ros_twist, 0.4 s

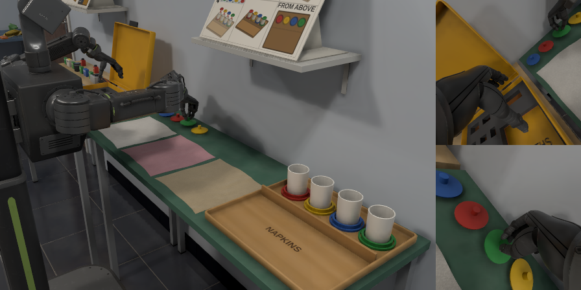R 626 130 40, 0 0 -100, 97 26 0, 7, tips 12 29 104, 19 48 105, 5 49 105, -8 35 48, -18 34 44. L 415 405 182, 0 0 -100, -100 0 0, 81, tips 13 10 103, 18 -89 104, 3 -90 105, -11 -90 102, -24 -88 86. Base. Camera -223 -1274 645, 53 74 -41, 81 -58 0

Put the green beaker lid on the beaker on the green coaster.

right_twist: {linear: {x: -0.001, y: -0.018, z: 0.046}, angular: {x: 0.00, y: 0.00, z: 0.00}}
right_gripper: {position: 0.000}
right_thumb: {thumb_x: 0.002, thumb_y: 0.002, thumb_z: 0.000}
right_index: {index_x: 0.000, index_y: 0.000, index_z: 0.000}
right_middle: {middle_x: -0.002, middle_y: -0.002, middle_z: 0.000}
right_ring: {ring_x: 0.000, ring_y: 0.002, ring_z: -0.003}
right_little: {little_x: 0.000, little_y: 0.002, little_z: -0.002}
left_twist: {linear: {x: 0.000, y: 0.000, z: 0.000}, angular: {x: 0.00, y: 0.00, z: 0.00}}
left_gripper: {position: 0.081}
left_thumb: {thumb_x: 0.000, thumb_y: 0.000, thumb_z: 0.000}
left_index: {index_x: 0.000, index_y: 0.000, index_z: 0.000}
left_middle: {middle_x: 0.000, middle_y: 0.000, middle_z: 0.000}
left_ring: {ring_x: 0.000, ring_y: 0.000, ring_z: 0.000}
left_little: {little_x: 0.000, little_y: 0.000, little_z: 0.000}
cmd_vel: {linear: {x: 0.000, y: 0.000}, angular: {z: 0.000}}
